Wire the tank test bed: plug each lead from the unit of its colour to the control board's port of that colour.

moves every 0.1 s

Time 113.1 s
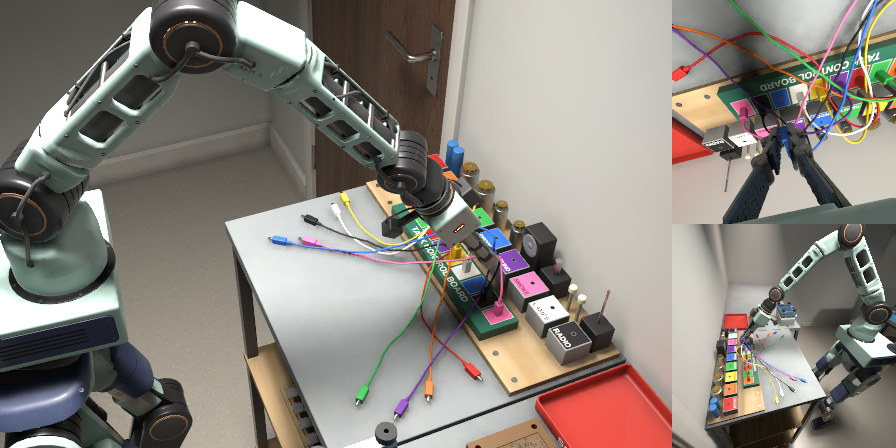C541 R559719481553582521462500592010e462601450

R491485501
R494484501
R498485501
R500489501
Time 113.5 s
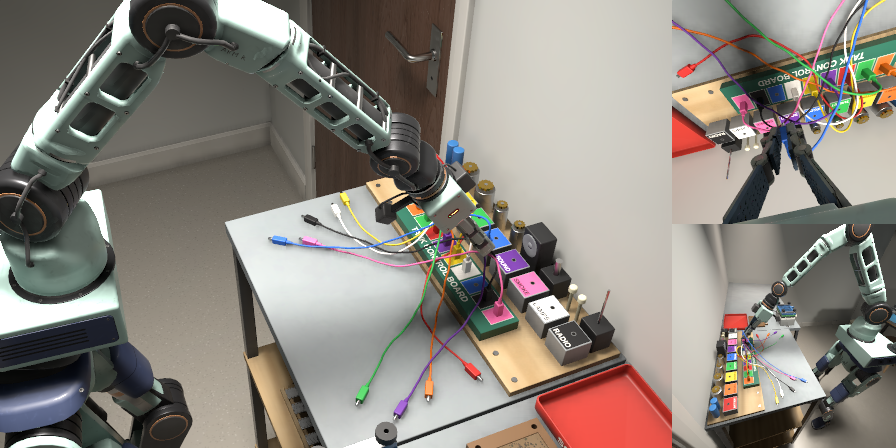C541 R557713481553582522462500592010e457597451

R501492500
hold
R500499500
hold
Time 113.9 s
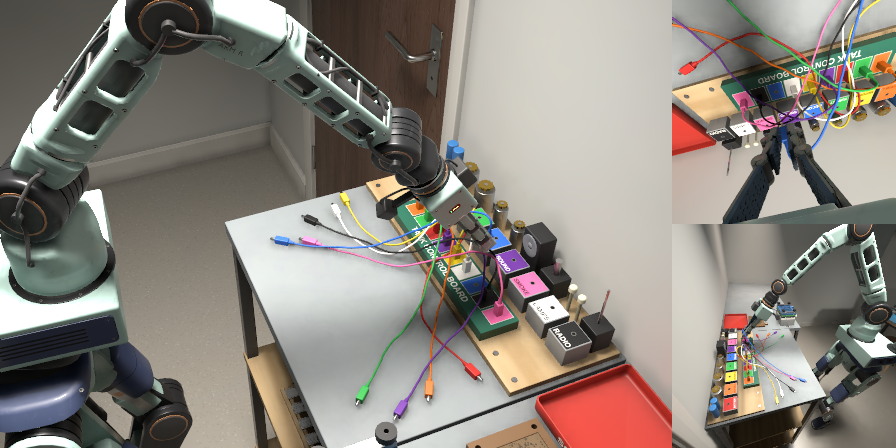C541 R557711481553582522462500592010e456596451

hold
hold
R498501499
R495503498
R491506497
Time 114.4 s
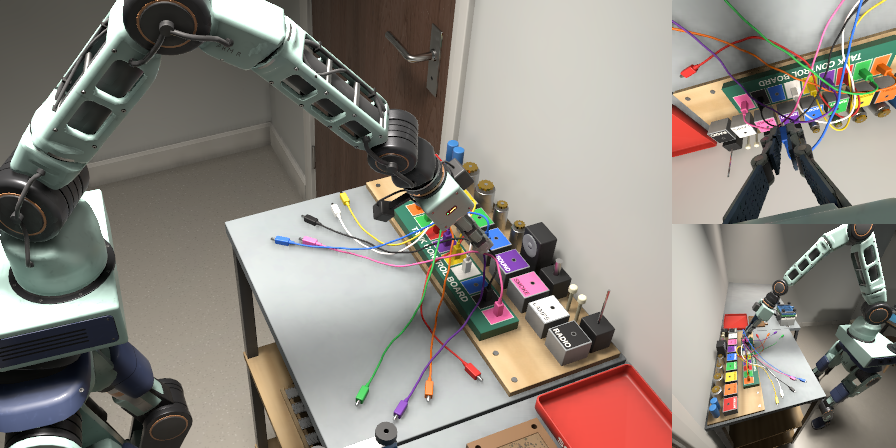C541 R556712481553582522462500592010e456596451

R489509497
R491515498
R495521499
R499523499
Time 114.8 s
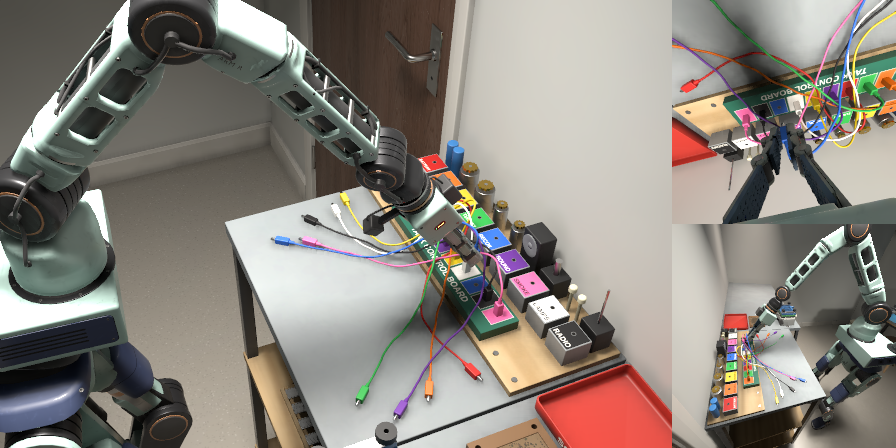C541 R553720480553582522462500592010e458598448

R502522500
R504517501
R506512502
R505508502
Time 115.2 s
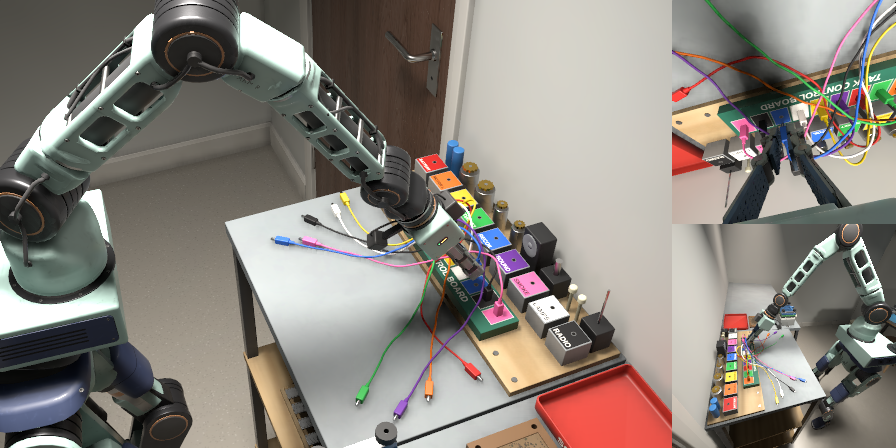C541 R555727481553582522462500592010e463602447

R504504501
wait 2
R500500500
hold
R500501500
R500504500
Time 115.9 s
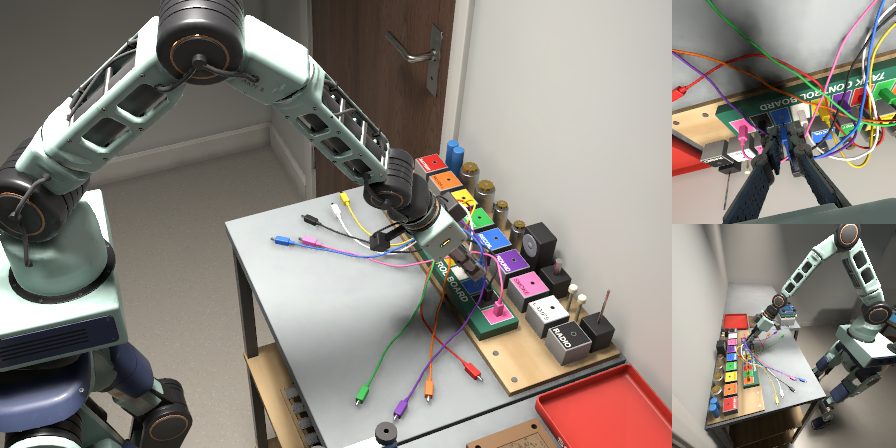C541 R556727481553582522462500592010e464604448

R500507500
R500508500
R500507500
R499506500
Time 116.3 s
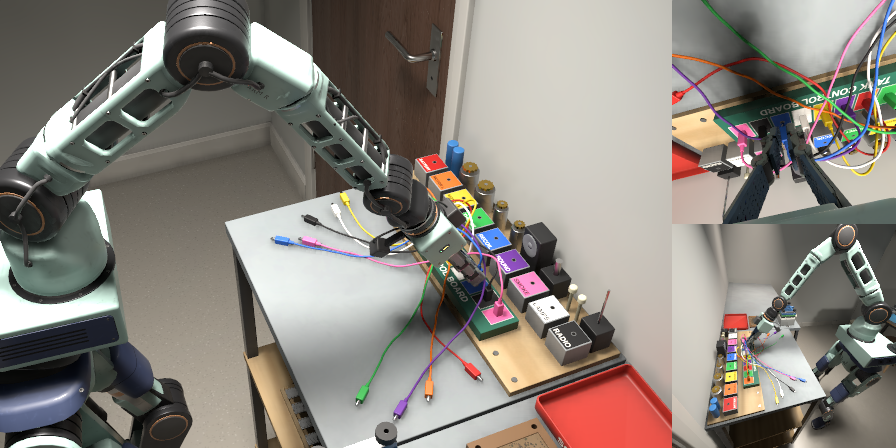C541 R556730481553582522462500592010e466605447

R499506500
R499507500
R499510499500500502500
R499514500
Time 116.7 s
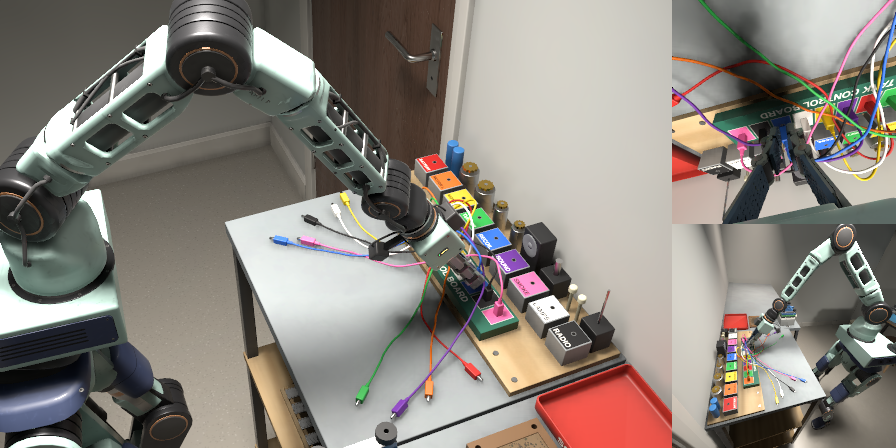C541 R555732481553582522462500592010e467606447

R498517500
R498516500
R499513500
R499509500499500503500
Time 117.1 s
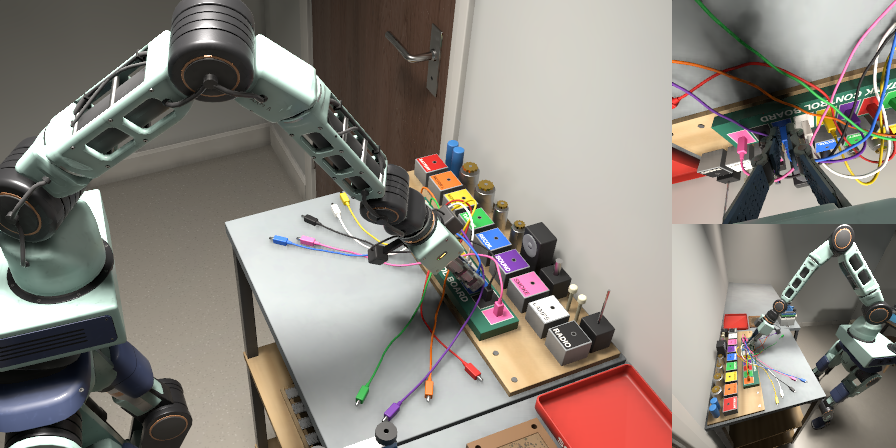C541 R555733481554581522462500592010e468608446

R500504500499500502500
R500502500
R500500500500500501500
R500499500
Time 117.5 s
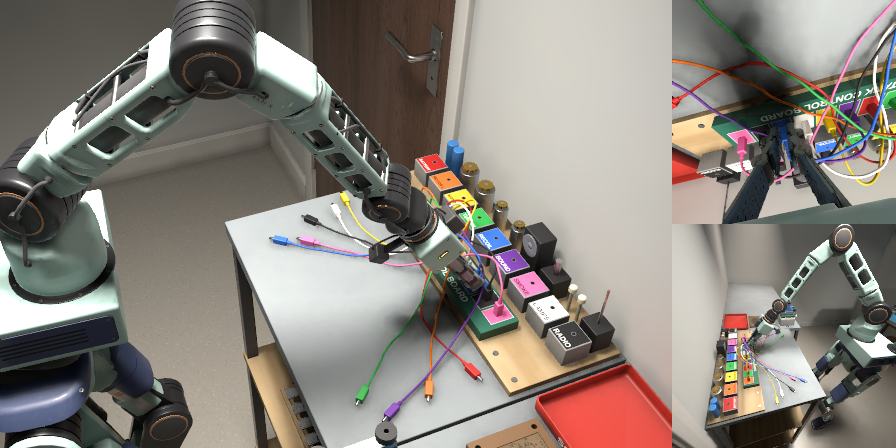C541 R555733481553582522462500592010e467607446

hold
hold
R500499500500500500510
R500499500500500500509
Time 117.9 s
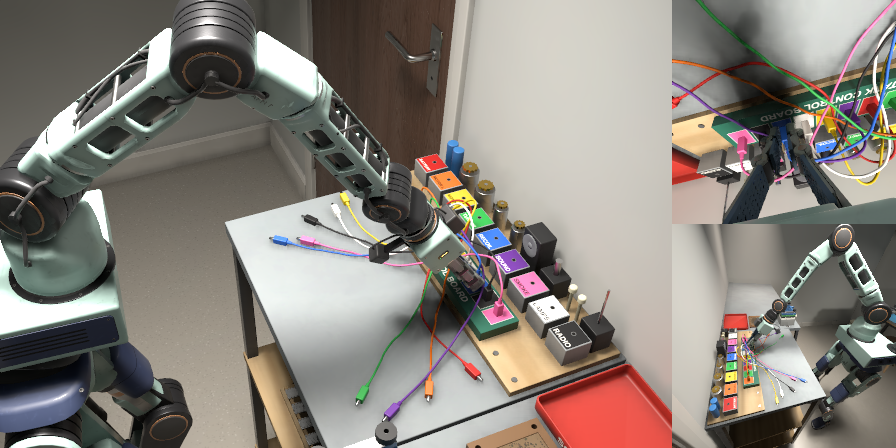C541 R556733481553582522462500592012e467607446

hold
hold
R498498499500500500497
R494492498
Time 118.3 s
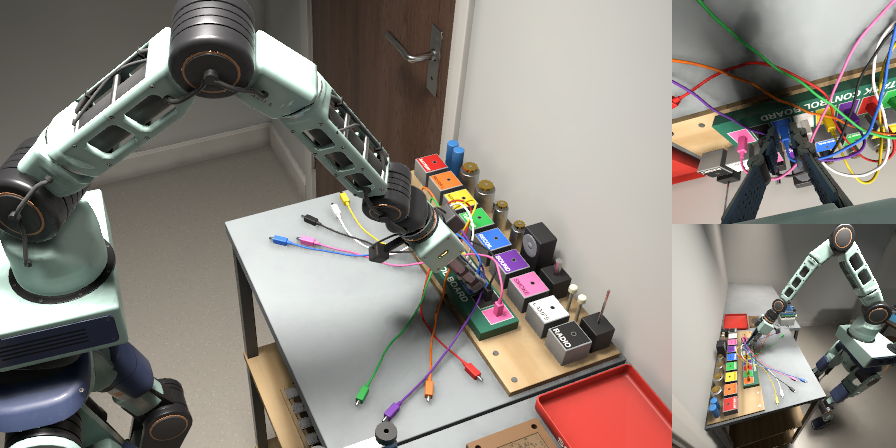C541 R555732480553582522462500592016e467607446

R489483496500501502500
R484475494500502505500
R481470494500503509500
R479469497500504514500
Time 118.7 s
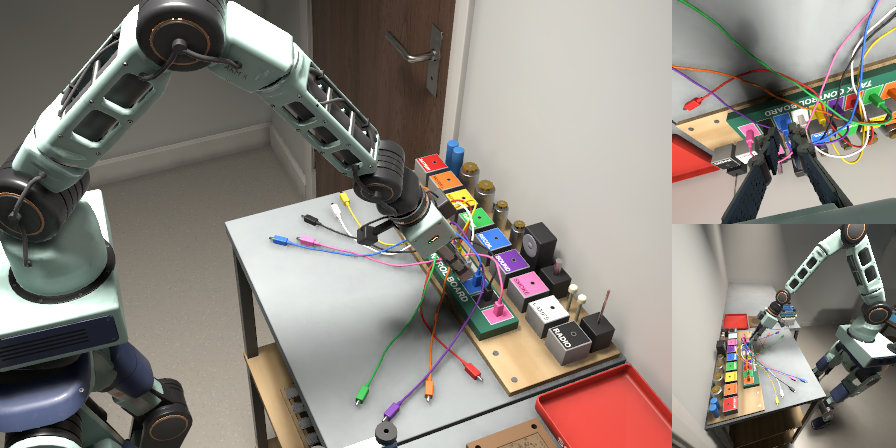C541 R549722478548585520464497593017e458598449

R476472501499506518500
R472477507499506519500
R470482512499506519500
R469486514499507519500
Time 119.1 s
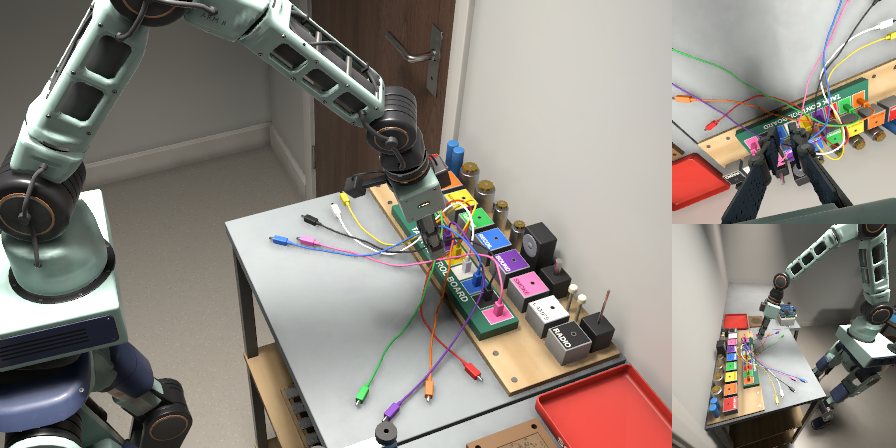C541 R537712480525595517474490596017e450592460

R469490517499507519500
R469493519500506519500
R470496520500506519500
R471498521499506519500
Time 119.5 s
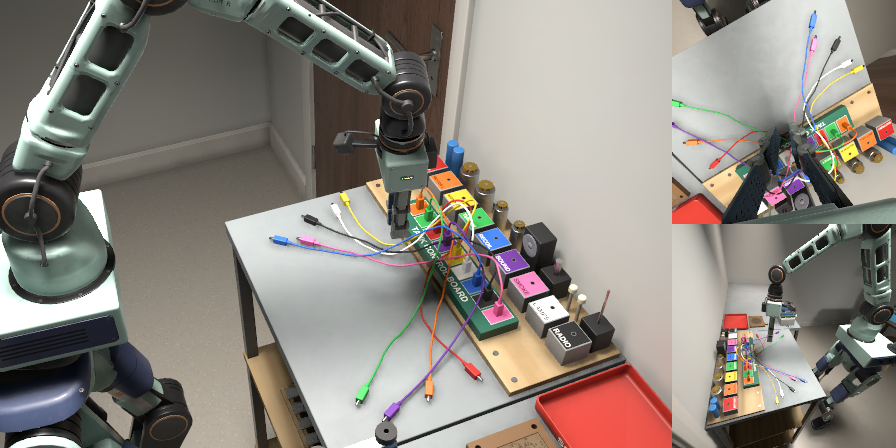C541 R523708488500599515488486598017e450592465

R471499521499506518500
R472500521500506518500
R471501521500506519500
R472503521500506519500
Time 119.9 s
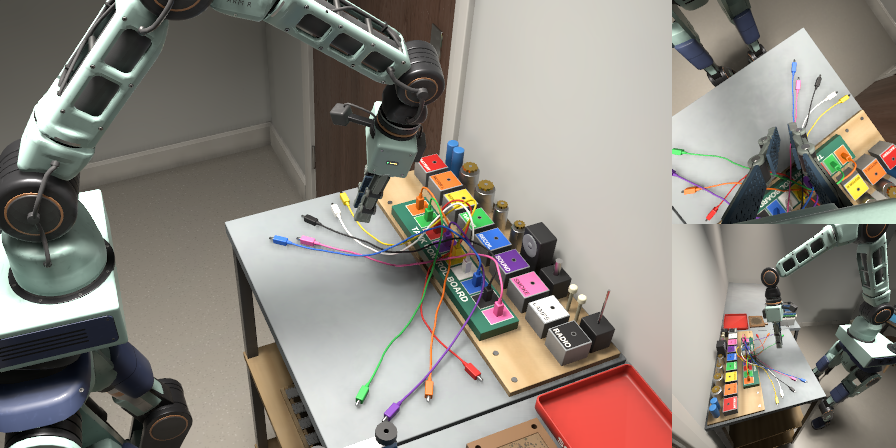C541 R510708497474596514501485599017e456596469

R472505520500507518500
R472508520500507519500
R474511519500506518500
R476516518500506518500
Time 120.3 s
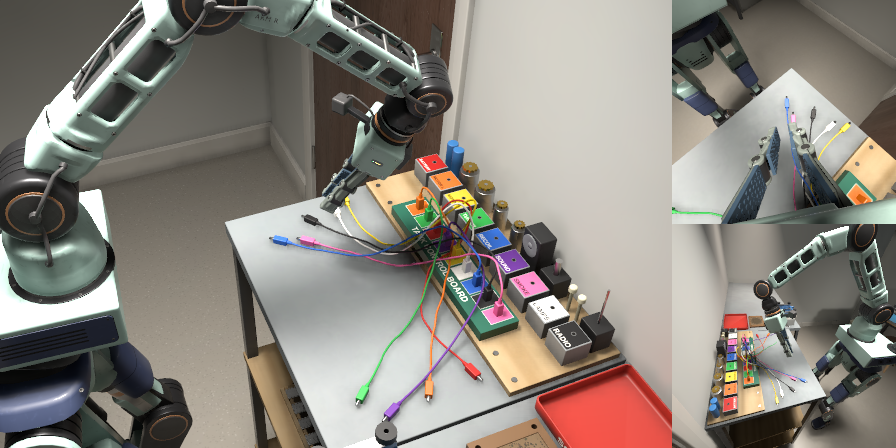C541 R498711506450585517515489598017e463603473

R479522515500506518500
R484529511500506518500
R491533507500506518500
R494536504500507518500
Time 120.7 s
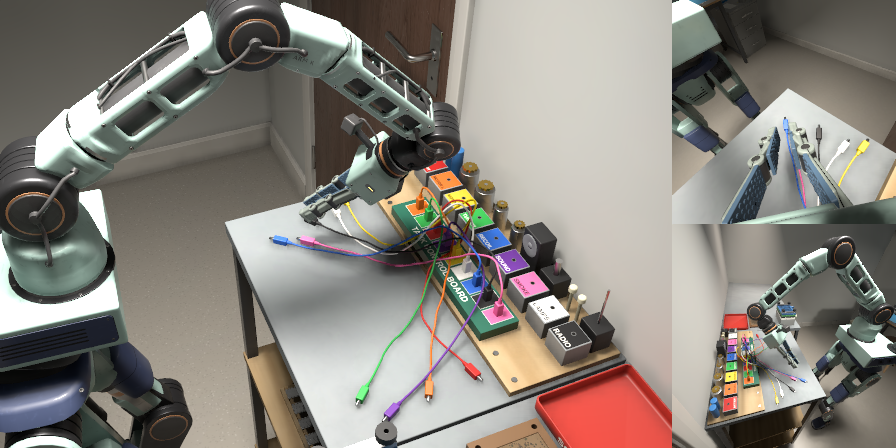C541 R491723511431569522526495596017e475619475

R497532501500506514500
R497525501501504508500
R498516501501502504500
R499510501
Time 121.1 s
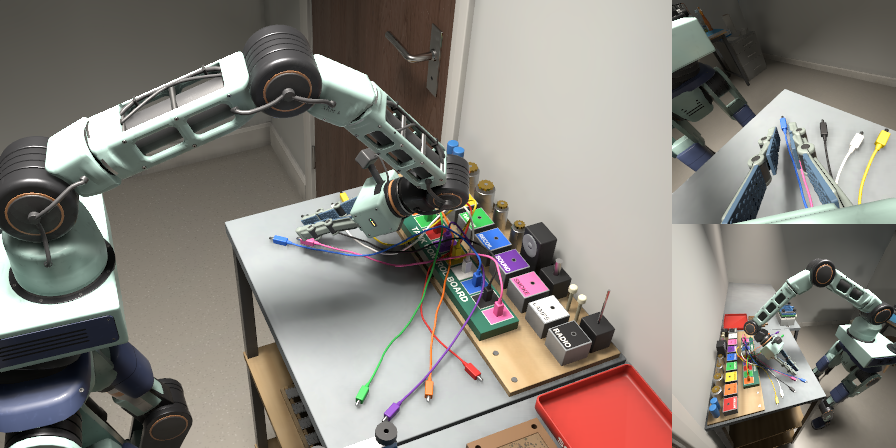C541 R490734512423557527532499595017e483634475

R499506500
hold
hold
R501500500
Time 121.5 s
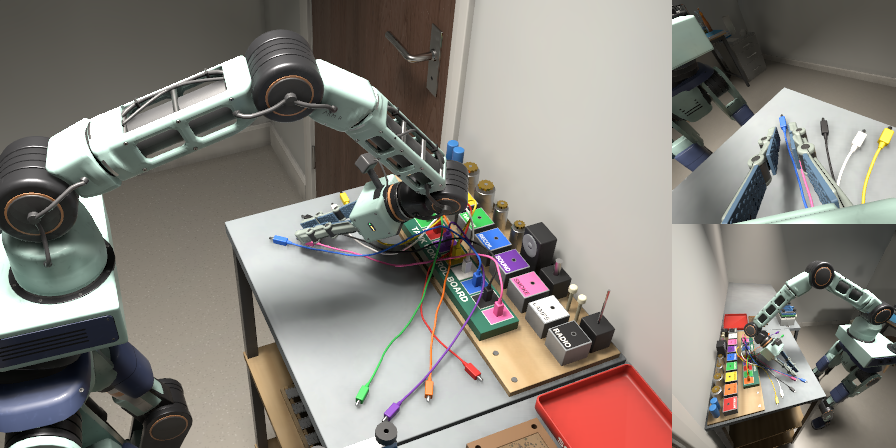C541 R490736512423557527532499595017e484635475

hold
R494502502
R482505505
R476509507
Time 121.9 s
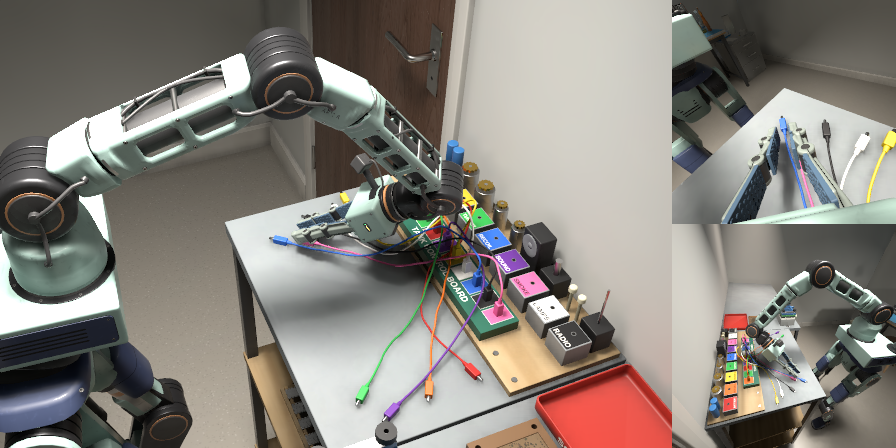C541 R486737513423557527532499595017e483633475

R479511507499500500500
R487512505
R493510502
R496507501
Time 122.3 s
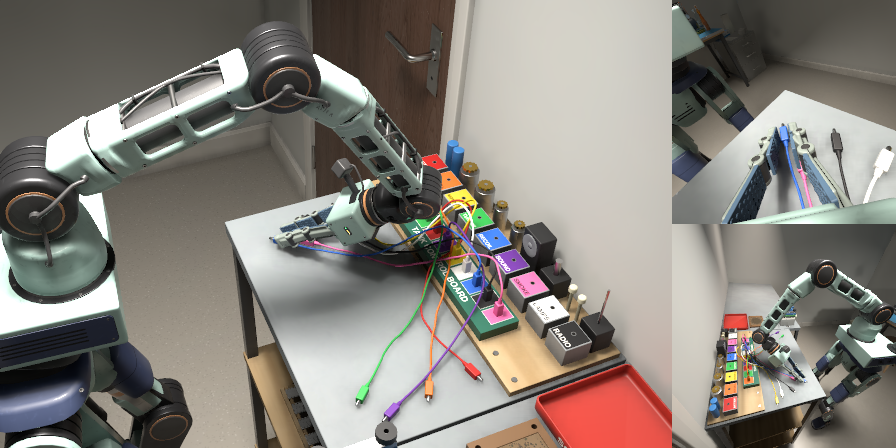C541 R480742515423557526532500595017e482633477

R498504501
hold
R500501500
R500501500500500500483
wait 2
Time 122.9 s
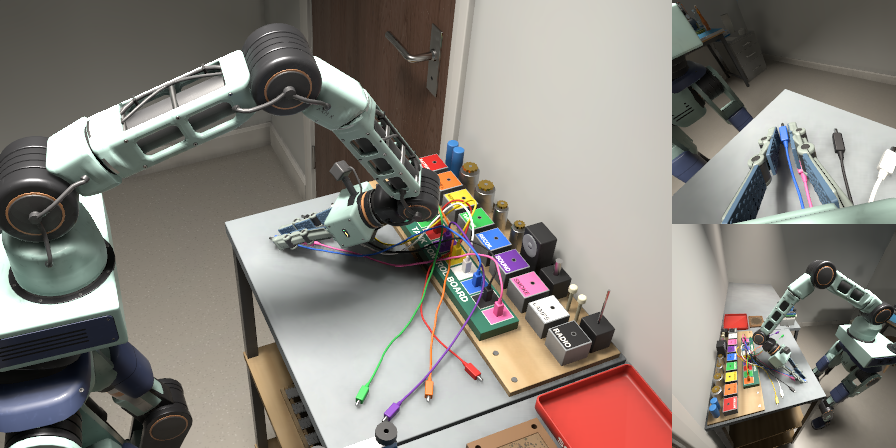C541 R479743515422557526532500595017e483634477

hold
hold
hold
hold
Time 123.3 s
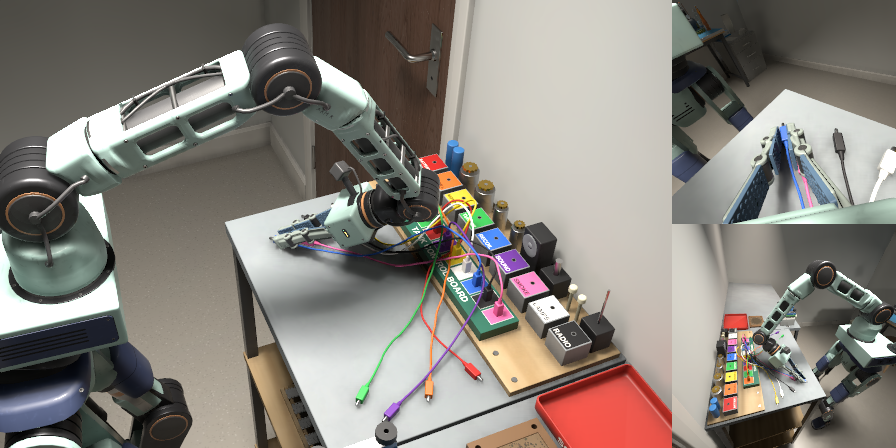C541 R479743515422557526532500595011e483634477

hold
hold
hold
R502494500500500499500
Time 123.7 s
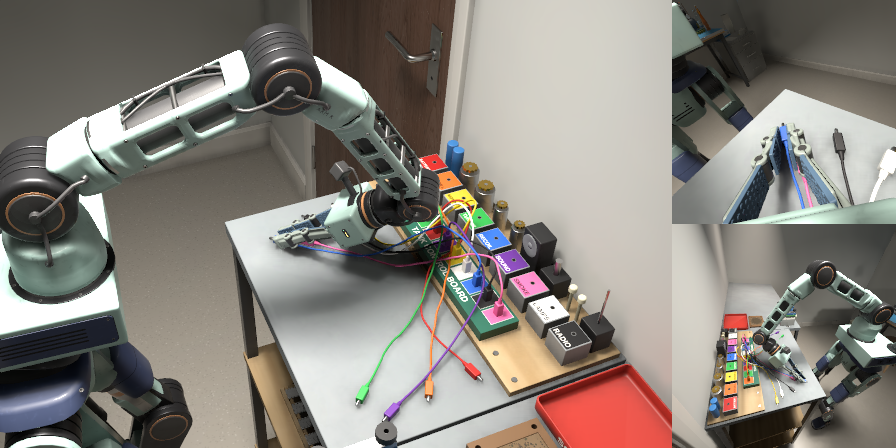C541 R479742515422557526532500595010e483634477

R503486499500500498500
R504475498500498494500
R505466497500496491500
R506456497500495487500
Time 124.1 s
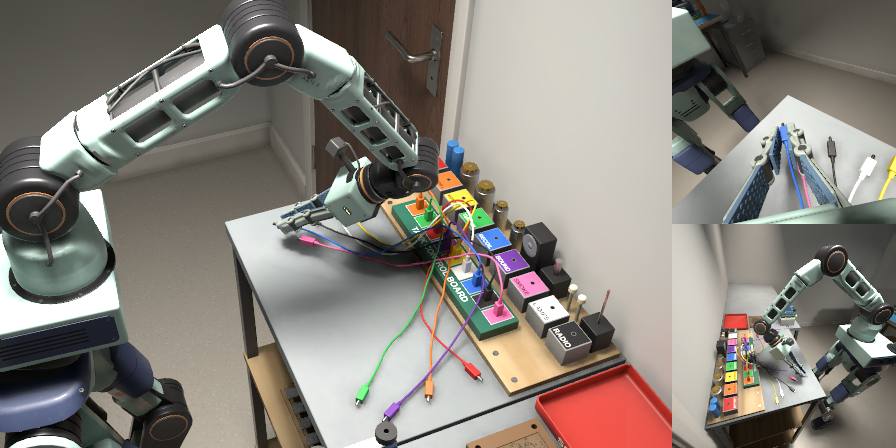C541 R481730514428566524529497596010e477622477

R509452496501494485500
R515453493501494483500
R520459490500494484500
R528466487500494484500
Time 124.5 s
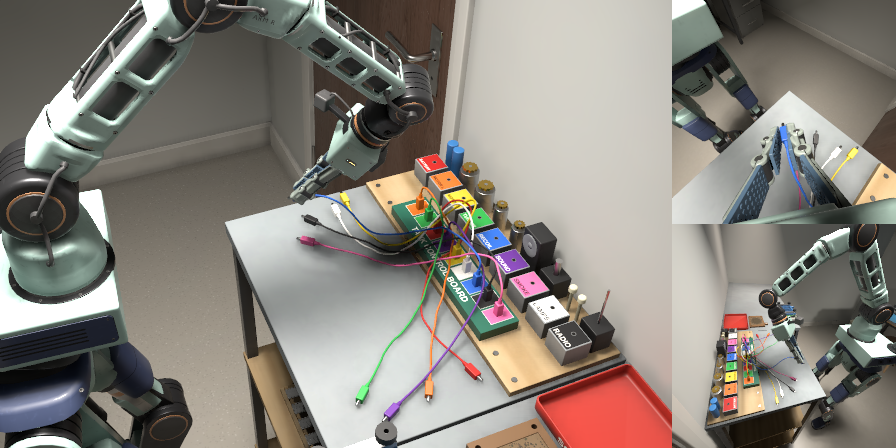C541 R489710511446582519518489598010e462602474

R533474484500494484500
R537482482500494483500
R538488481500493483500
R538492481500493482500
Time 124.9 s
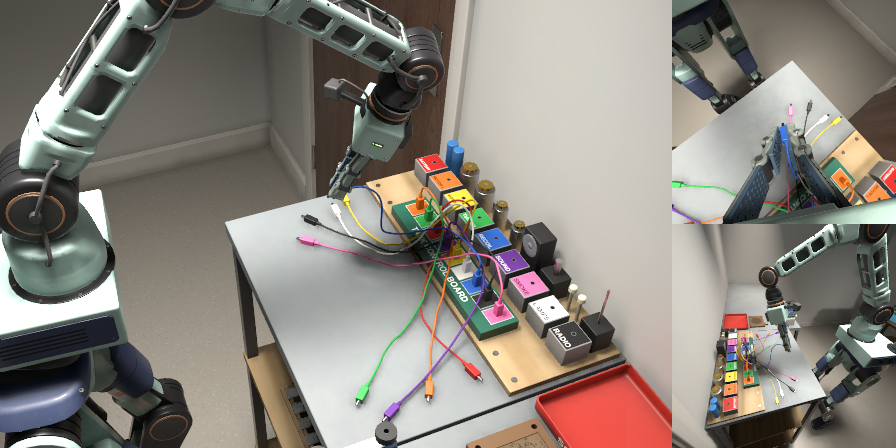C541 R505703503466593515505486599010e455596471

R539495481500494482500
R539497482500495482500
R539499484500494483500
R540500488500494482500
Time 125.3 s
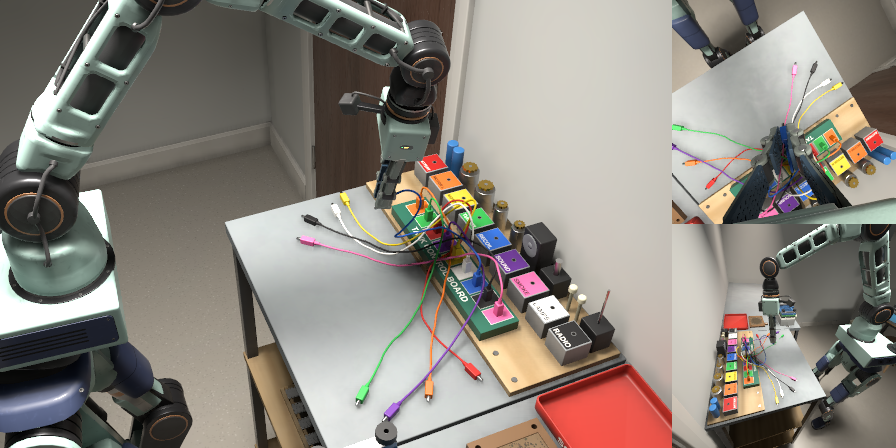C541 R522702495490599514492485599010e453594468

R542501490501494482500
R541501495501494482500
R540503499500494482500
R540504504500495482500
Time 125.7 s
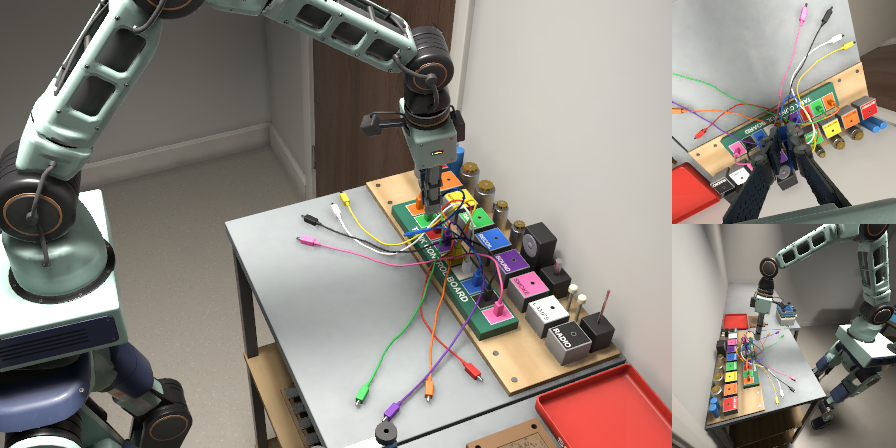C541 R540702494515598515479488597010e453594467

R541505509501495482500
R540506514501494482500
R539509516500494482500
R537513518500494482500
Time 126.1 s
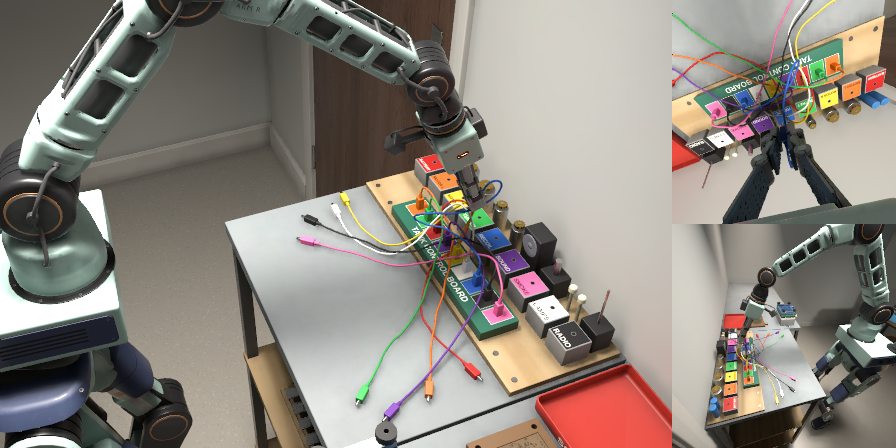C541 R558705499538591518468495595010e457597468

R534519517501494483500
R524527512501495486500
R513532507501497490500
R505527504501499494500
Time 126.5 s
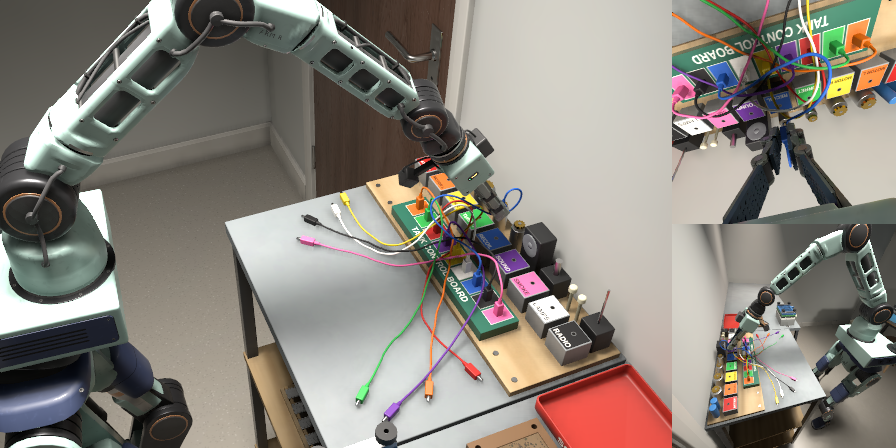C541 R567717504553582522462500592010e464604468

R500520501
R498513500
R499509500
hold
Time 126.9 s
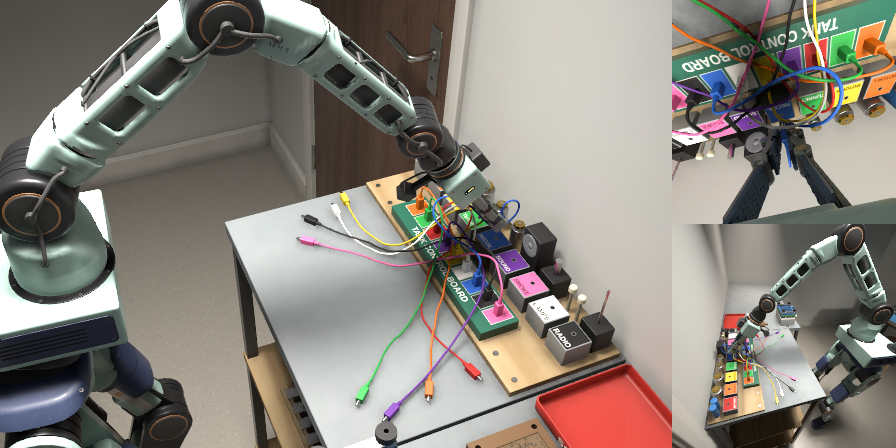C541 R567722504554582522462500592010e467607468

hold
R499500500
hold
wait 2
R500505500
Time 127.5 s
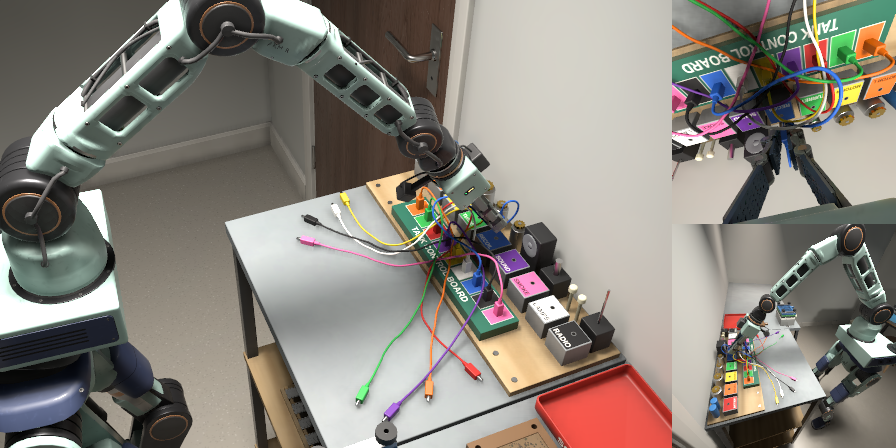C541 R567722504553582522462500592010e467607468

R499510500
R499511500
R500507499
R500505499
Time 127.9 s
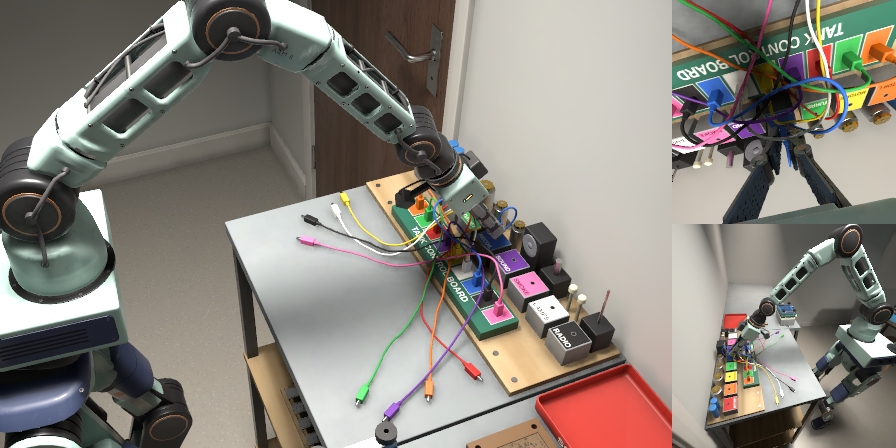C541 R567726504553582522462500592010e469608468

R500506500
R499507500499500501500
R499510500499500502500
R499513499
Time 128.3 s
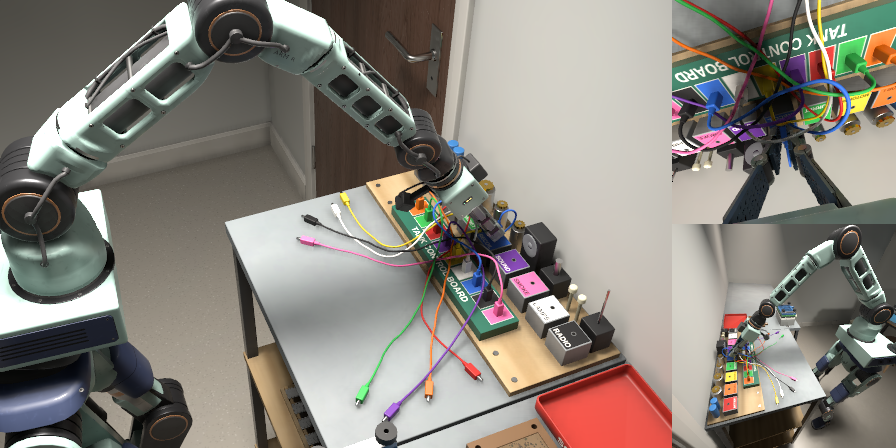C541 R567727504553582522462500592010e470610469

R498517499
R498516499
R499514499
R499510500
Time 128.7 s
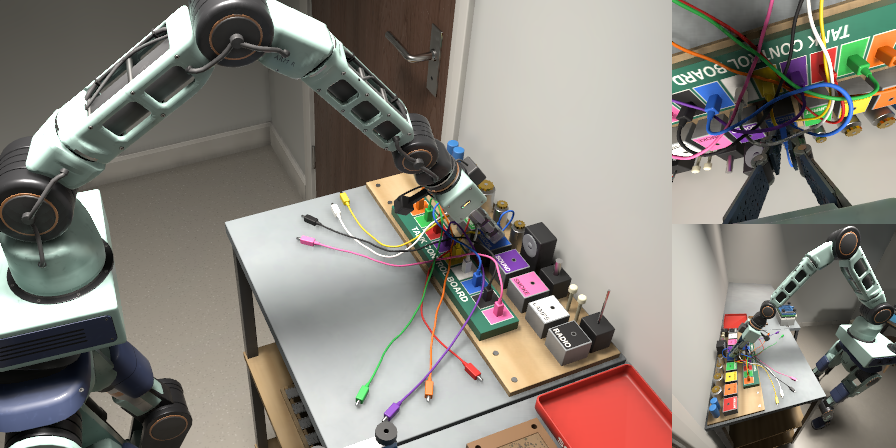C541 R567728504554581522462500592010e470610468

R500506500499500502500
R500503500
R500501500
hold
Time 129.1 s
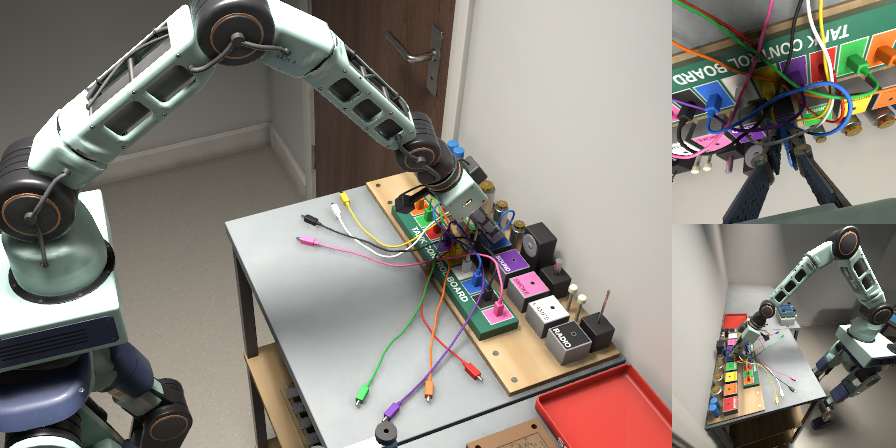C541 R567728504553582522462500592010e470610468

hold
R500499500
R500496500
R500493500
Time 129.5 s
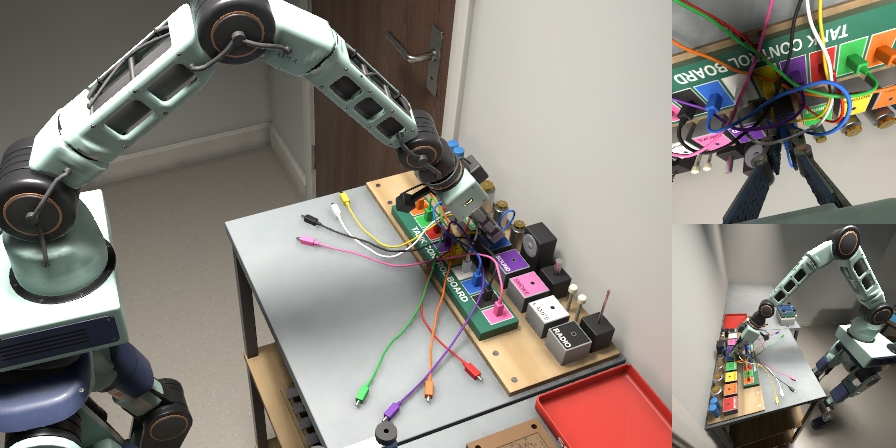C541 R567728504553582522462500592010e470610469

R500490500500499499500
R500487499500494499500
R501484499501488499500
R501488498501484500500
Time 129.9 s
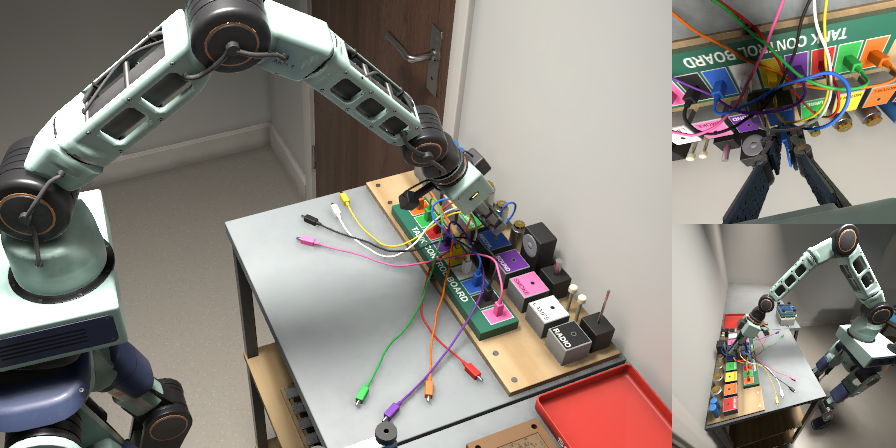C541 R567723504550582528451500587010e469609462

R502495498501482500500
R502498498501482500500
R502498498501484500500
R502499499501488500500
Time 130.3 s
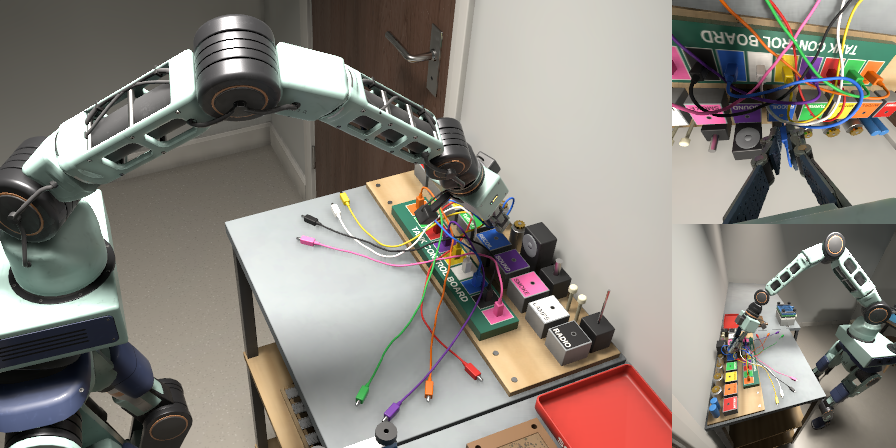C541 R568722503541582540431500572010e473614446

R501500499500491499500
hold
R500500500500499500500
hold
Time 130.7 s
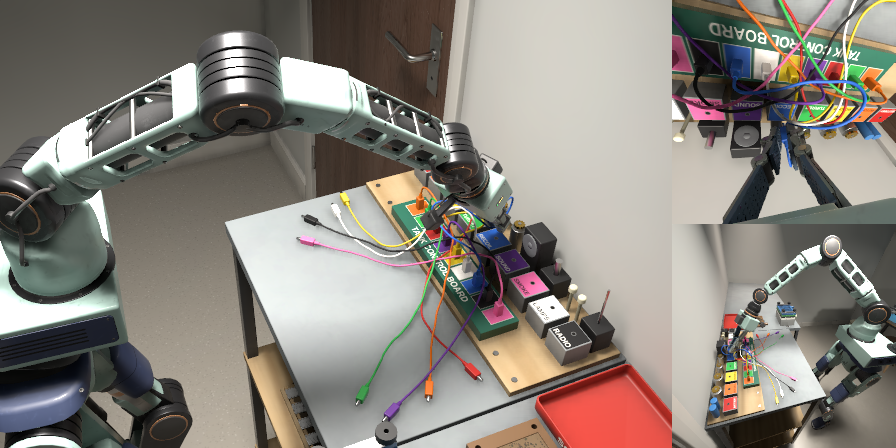C541 R568722503539582542427500568010e474617441

hold
R501497499
R501494499
R501489498
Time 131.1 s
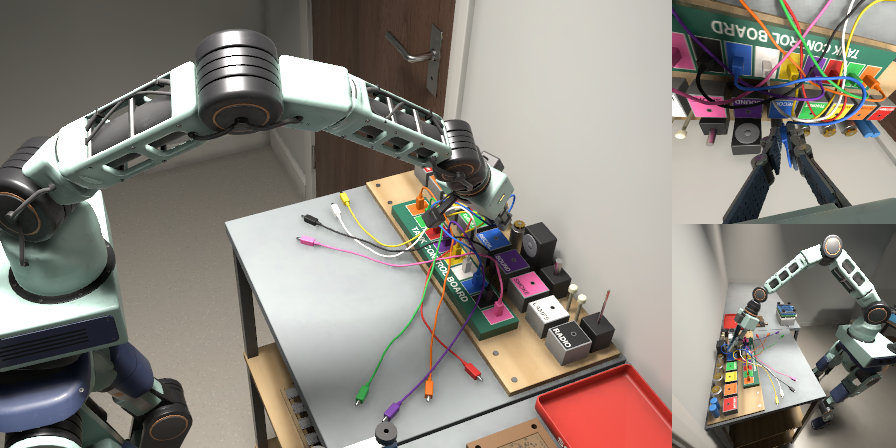C541 R568720502539582542427500568010e474616441

R501485496
R503482491
R504483488
R504488487
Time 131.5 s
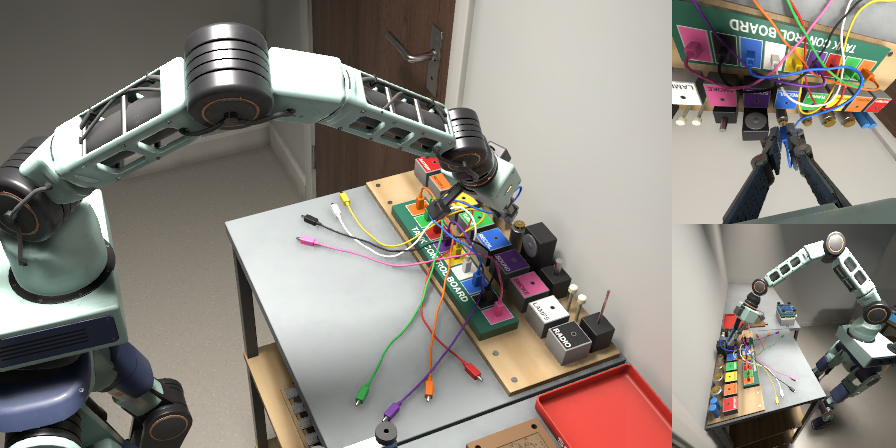C541 R569713498539582542427500568010e471613440

R504491489
R503494492
R502497495
R501499497
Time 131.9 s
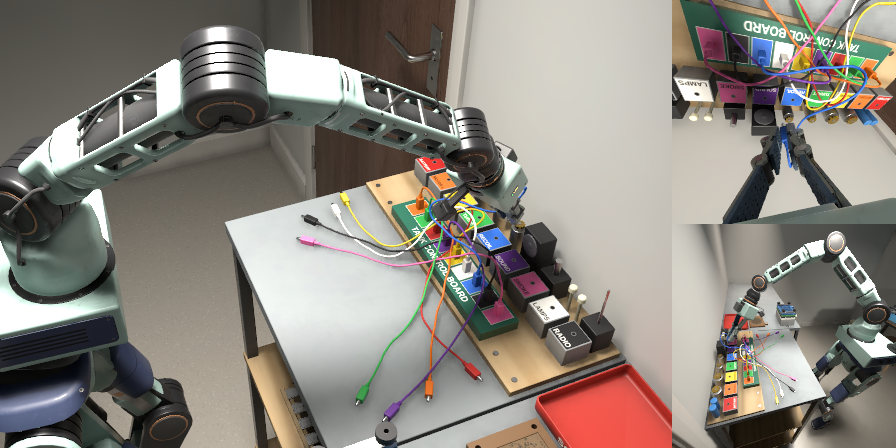C541 R571711495539582542427500568010e470613438

hold
hold
hold
R499504501
R499508501
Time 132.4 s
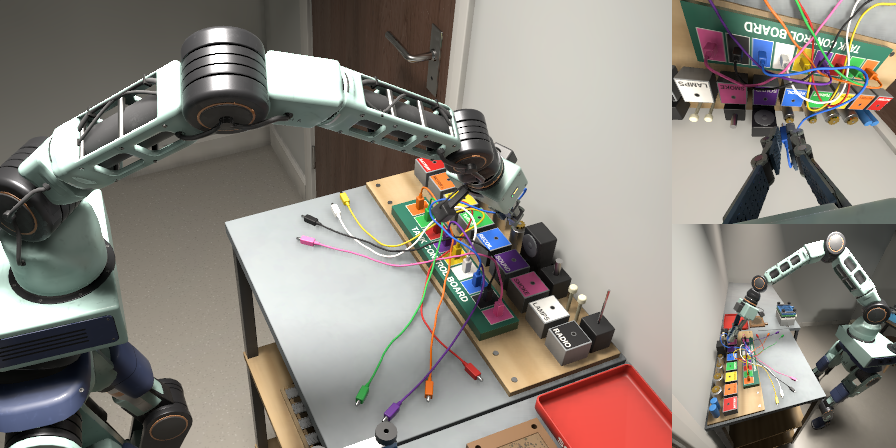C541 R570712495539582542427500568010e471613438

R499513501
R499517502
R497520507
R496520511
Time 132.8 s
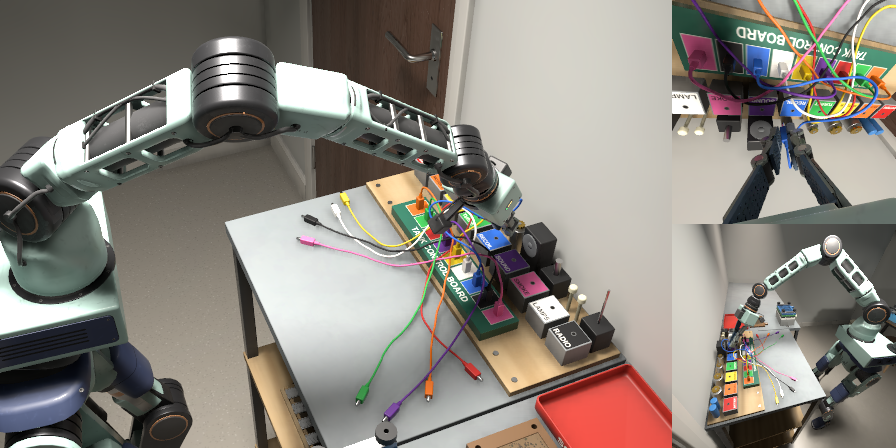C541 R569719497539582542427500568010e473616438

R496513513
R496507513
R497502510
R498500506
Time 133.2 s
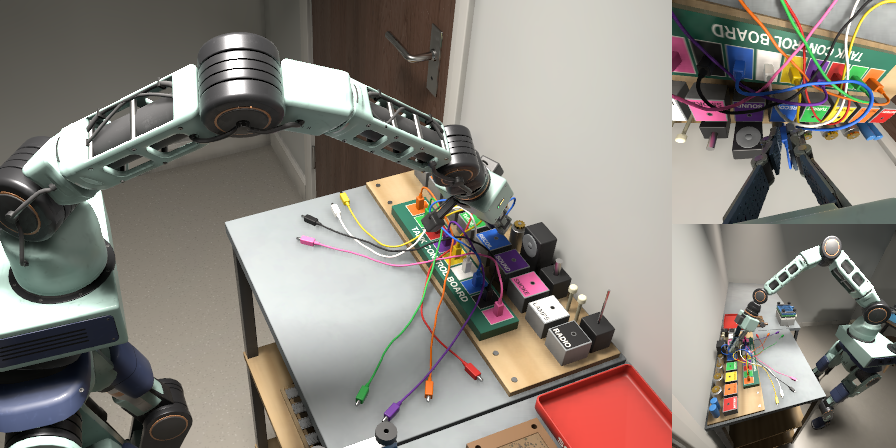C541 R568722502539582542427500568010e474617441

R499500504
hold
R500500500
hold
R500501499
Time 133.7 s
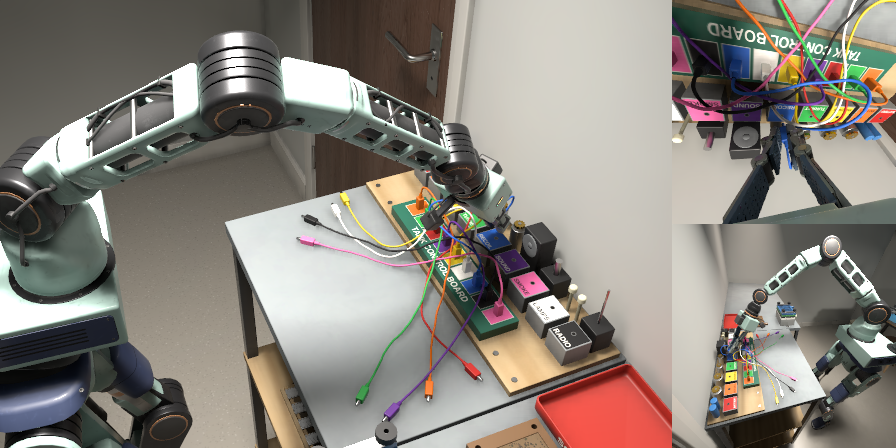C541 R568722503539582542427500568010e474617442

R499505499
R499509499
R499509499
R500507499
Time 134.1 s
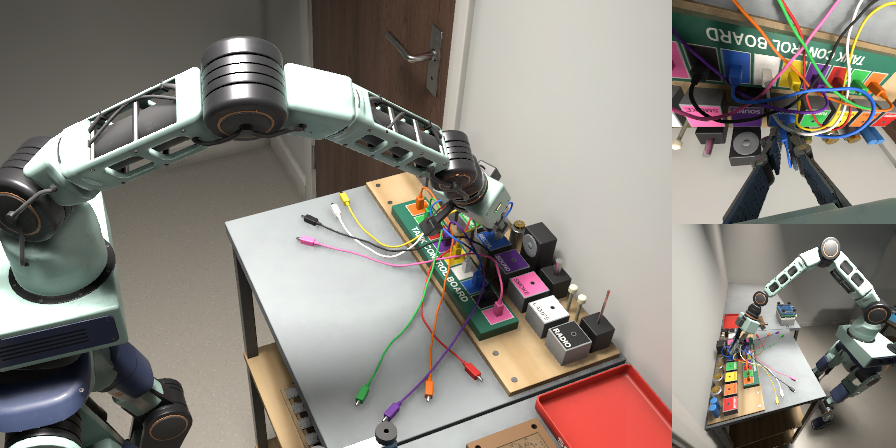C541 R567725502539582542427500568010e475618441

R500506500
R500506500
R499507500499500501500
R499510499
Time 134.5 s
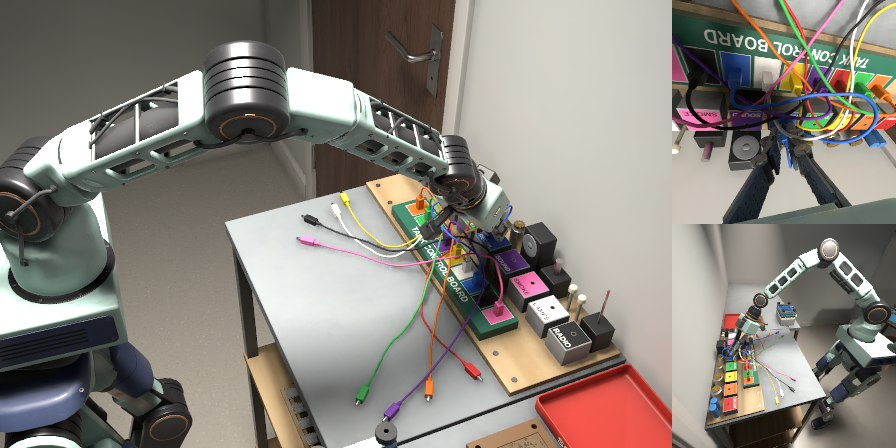C541 R568727502540582542427500568010e476620441

R499514498
R498517498499500502500
hold
hold
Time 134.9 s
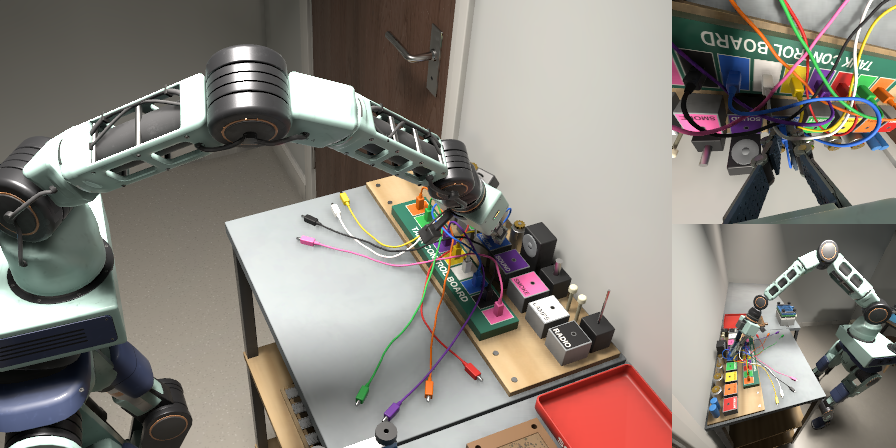C541 R568729503540581542427501568010e477621441

R499509498499500502500
R499505499
R500502499500500501500
R500500499
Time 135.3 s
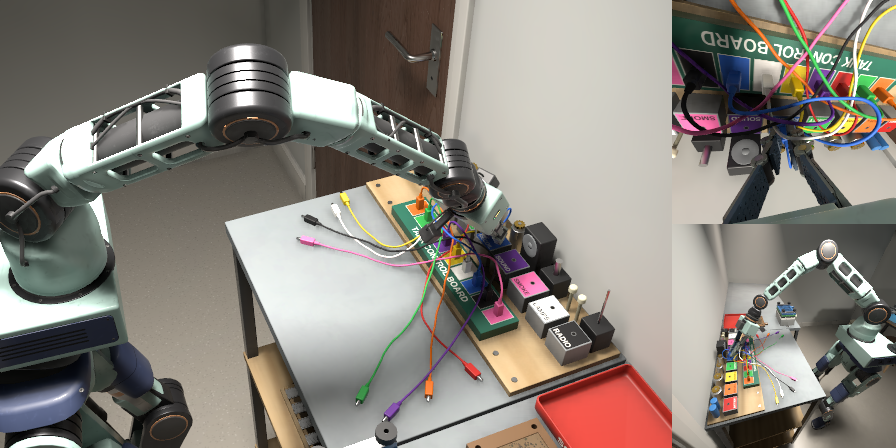C541 R568729503540582542427500568010e476621441

hold
hold
R500499499500500500510
R500499499500500500509
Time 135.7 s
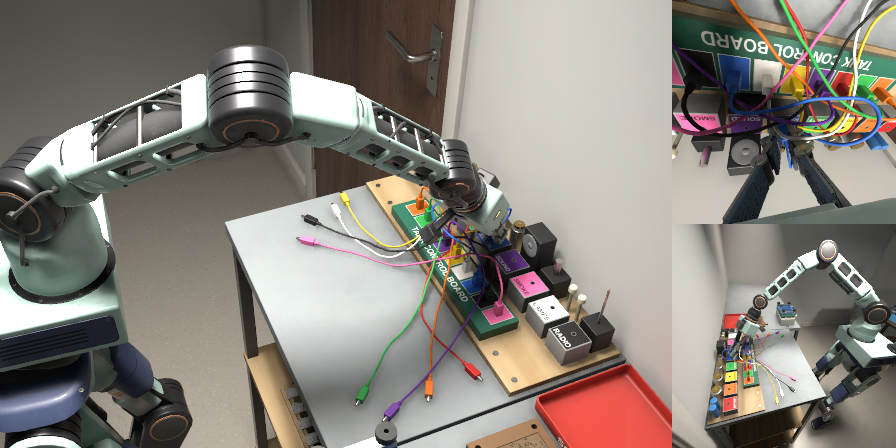C541 R568729502539582542427500568013e476621441

hold
hold
R498497499500500500497
R496492496
